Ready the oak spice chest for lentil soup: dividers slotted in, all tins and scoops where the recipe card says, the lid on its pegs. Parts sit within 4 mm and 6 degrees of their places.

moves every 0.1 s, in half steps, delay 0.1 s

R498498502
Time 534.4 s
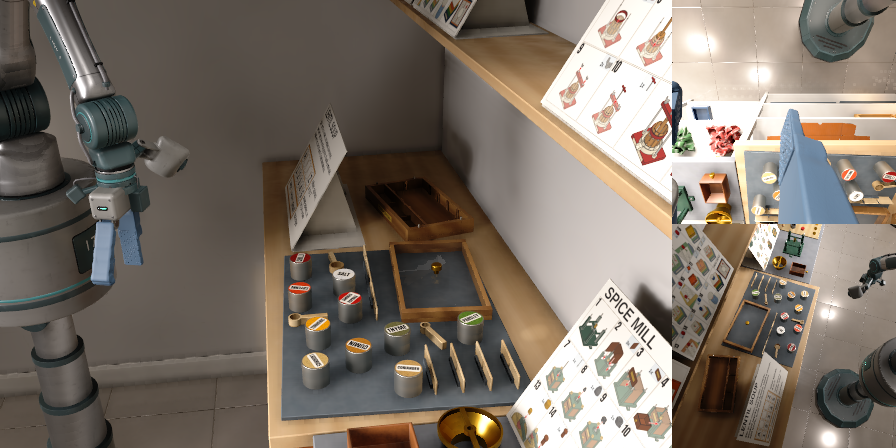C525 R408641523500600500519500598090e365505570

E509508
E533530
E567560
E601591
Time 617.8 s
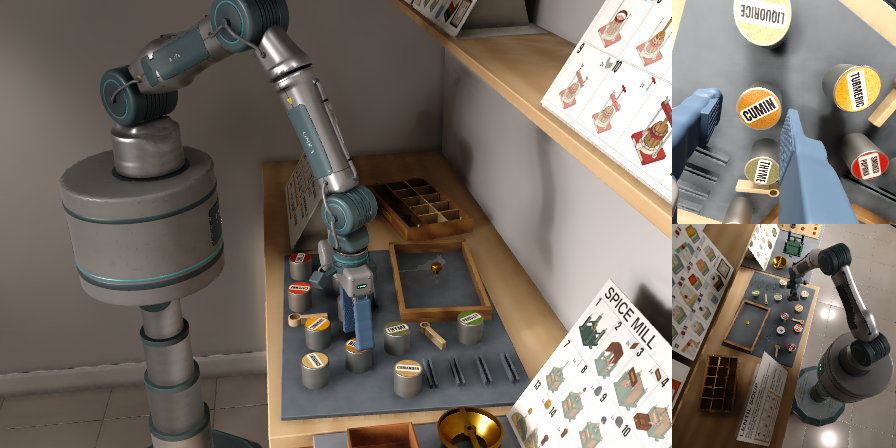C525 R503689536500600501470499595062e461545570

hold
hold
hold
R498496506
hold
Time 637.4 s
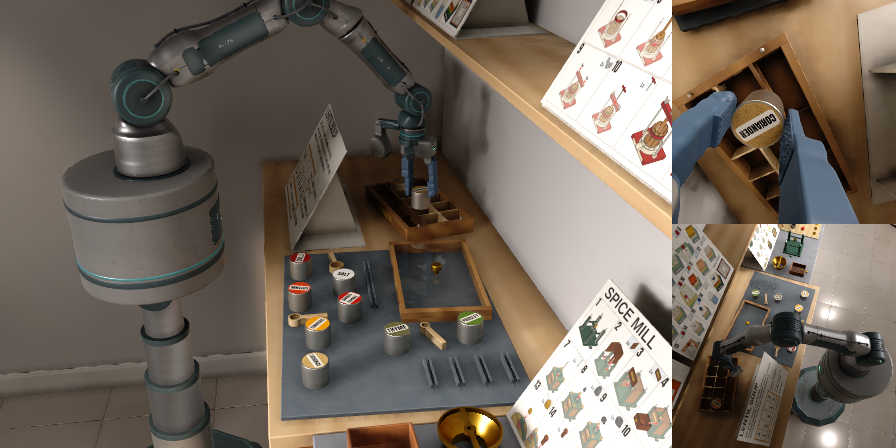C525 R545681683500600500411500546049e479551660

B497550502
B496557502
B496557502
B497552501
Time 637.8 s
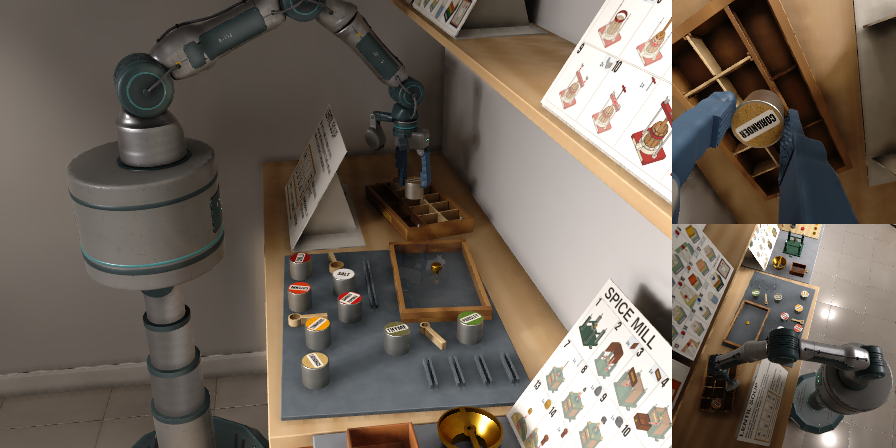C525 R542681702500600500411500546049e476551679

B498542502
B498528501
hold
R498496492
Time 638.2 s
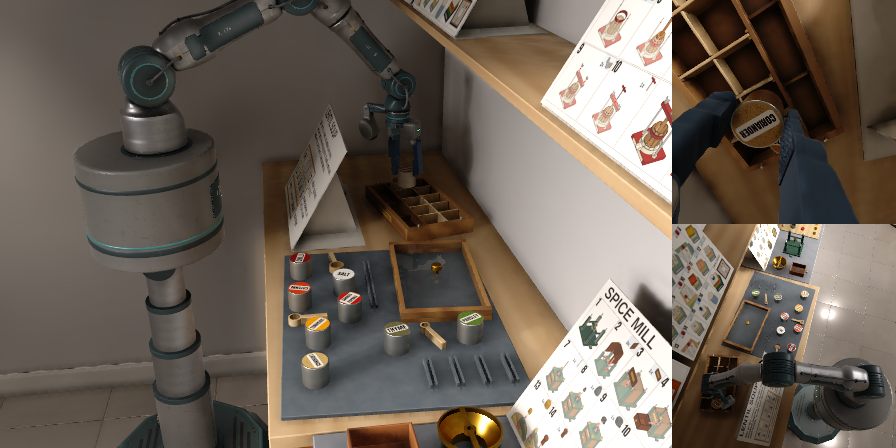C525 R539681721500600500411500546049e473551696

hold
hold
R497498506500500500500
hold
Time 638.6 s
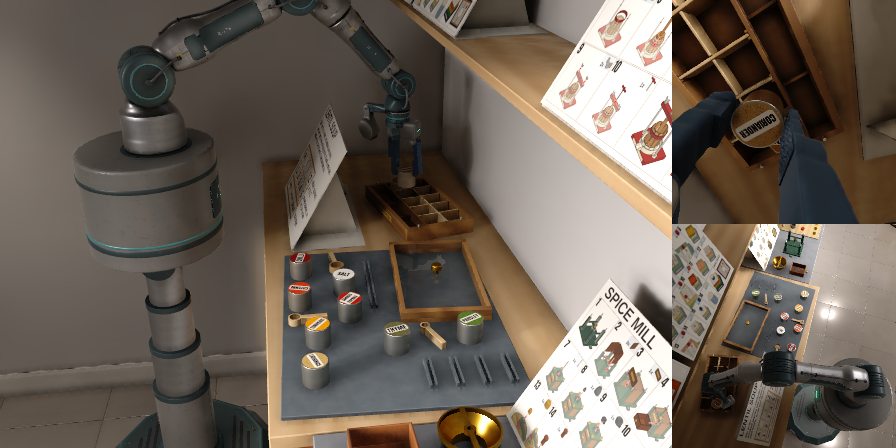C525 R539681720500600501411500546049e473551696

hold
hold
R499508498
R502522499
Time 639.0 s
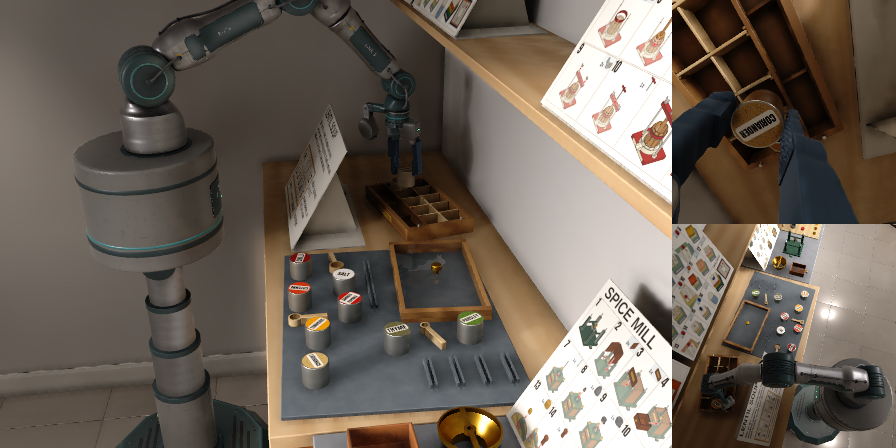C525 R539681721500600500411500546049e473551696

R500530500
R499528498
R499526498
R498528496
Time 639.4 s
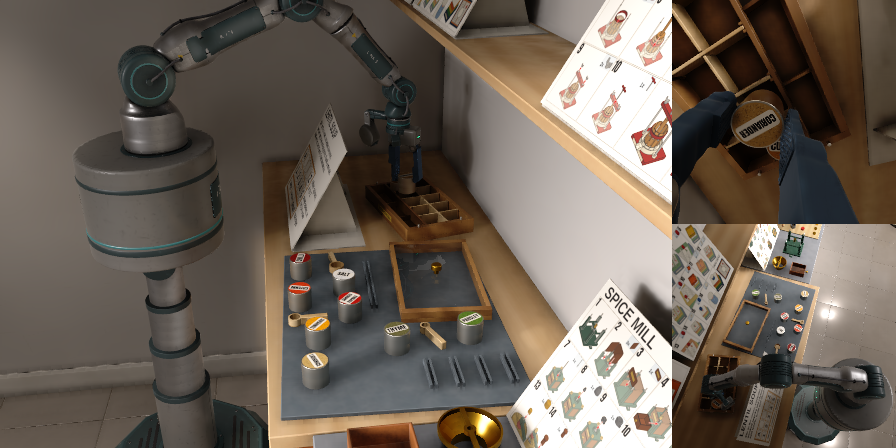C525 R540687721499600500411499546049e475556697

R496530497
R496528497
R497522499
R499514498
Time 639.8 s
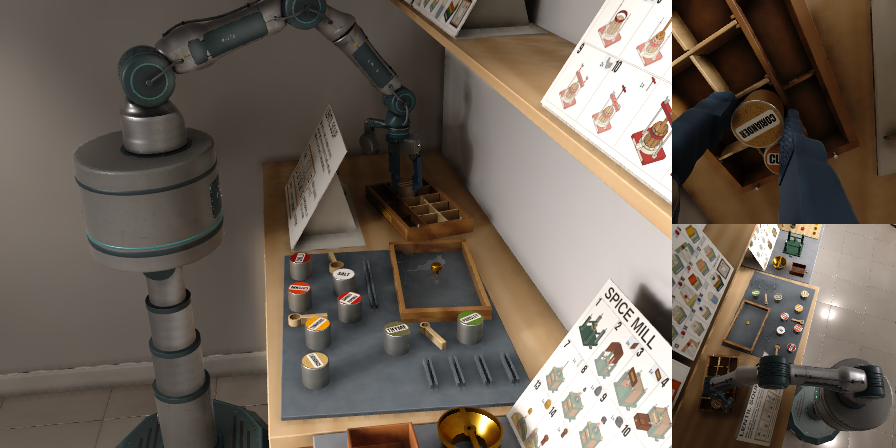C525 R539693721500600500411499546049e476560697

hold
hold
hold
R496498497500500500510
R497498499500500500507
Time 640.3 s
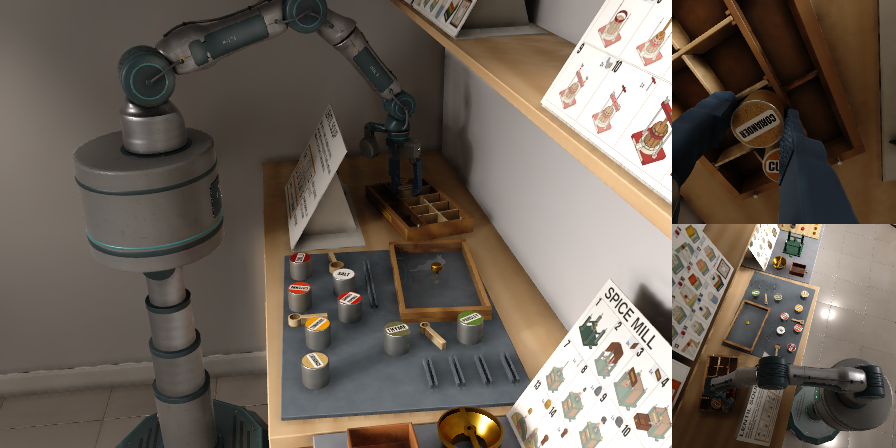C525 R540695721500600500411500546049e477562698

hold
hold
hold
hold
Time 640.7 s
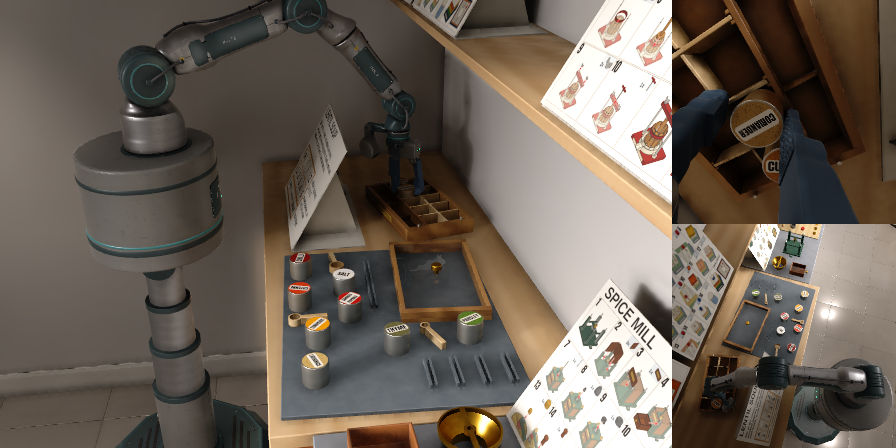C525 R540695721500600500411500546057e477562698

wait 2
R496470493500502500500
R495444482500506500505
R495438448499514498500
R493458411500524500500
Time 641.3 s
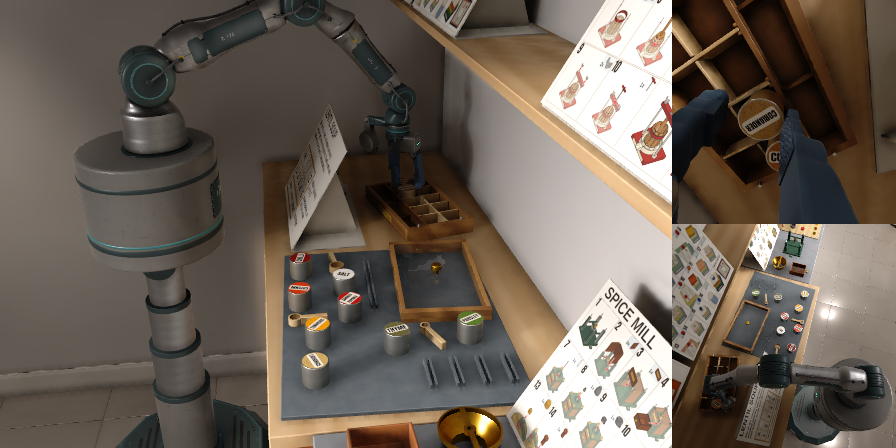C525 R539689719500600500412500548057e476558697

R495480378500532500500
R496494365500536500500
R494500360500538500500
R494500362498538501500
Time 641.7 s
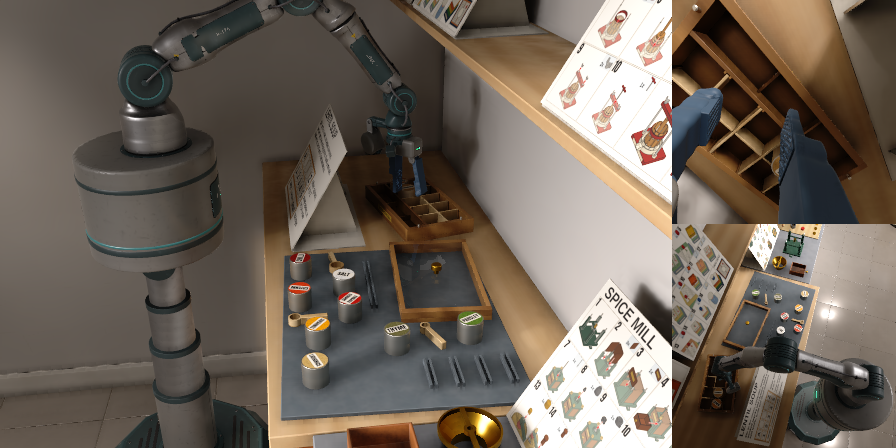C525 R539686694501600501426500567062e476549684

R495500360499538501500
R496502361499538501500
R495502361498538499500
R494502363498536499500
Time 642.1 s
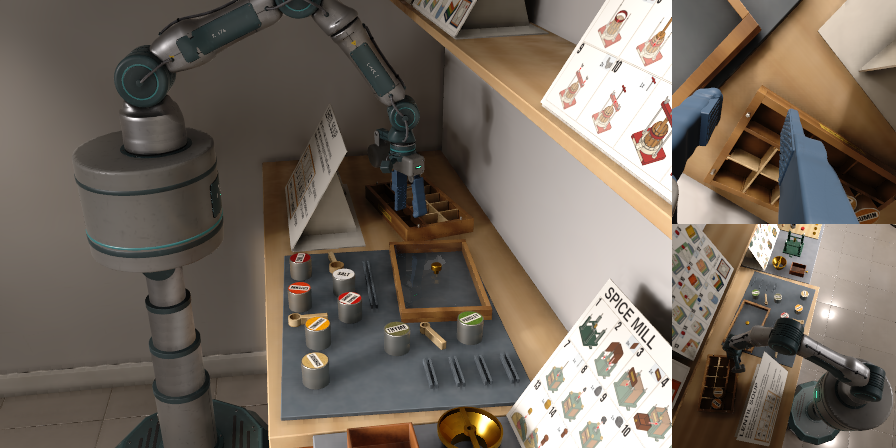C525 R538686666500600501446499584062e477548667

R490502364498534499500
R484502364497530501500
R473500366497520501500
R463500369
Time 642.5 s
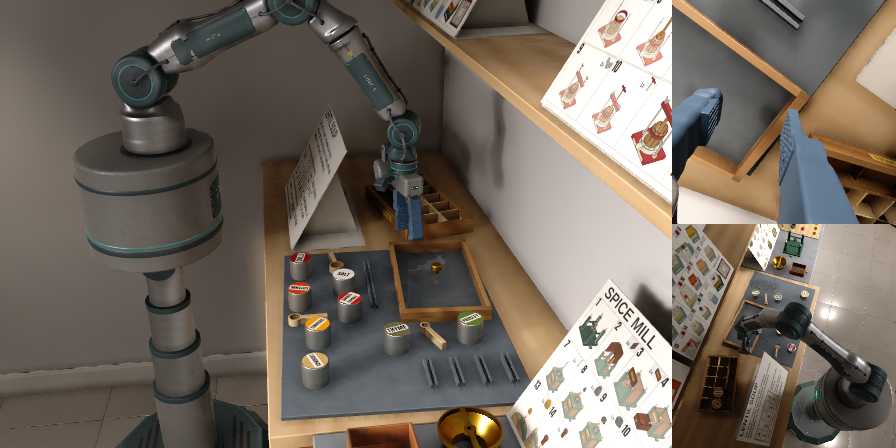C525 R536687638500600500467500594062e476548650

R449500375498496499500
R437500378498486499500
R425498386500476500500
R418498390500470500500
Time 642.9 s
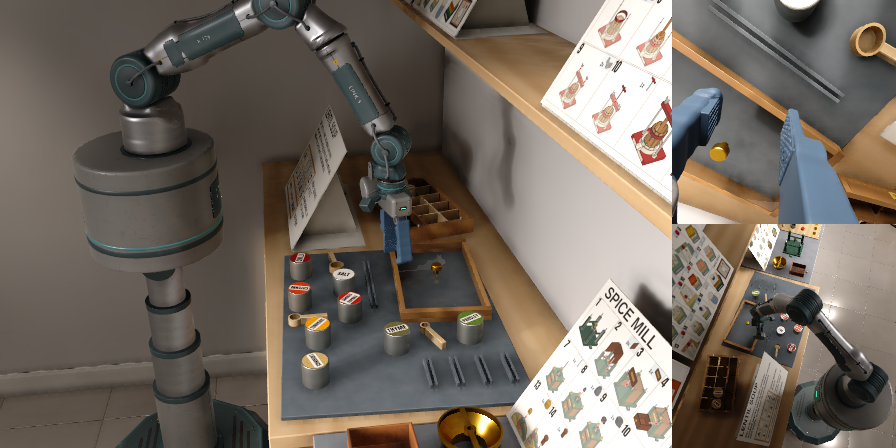C525 R525688612500600500463500593062e472547634

R415498394498464499500
R414498394498462499500
R413498396497462501500
R413500394499464502500
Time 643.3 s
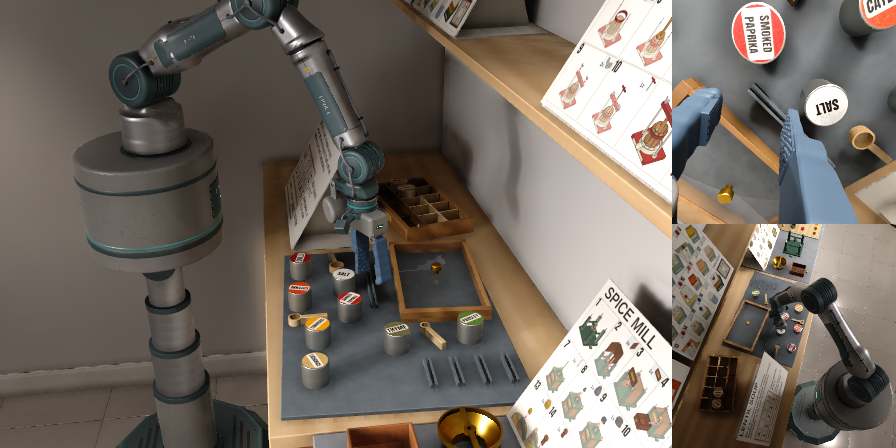C525 R508688589501600501441500580062e463544619

R412500395499462502500
R412500394499462501500
R414500397497464500500
R420498402499466498500
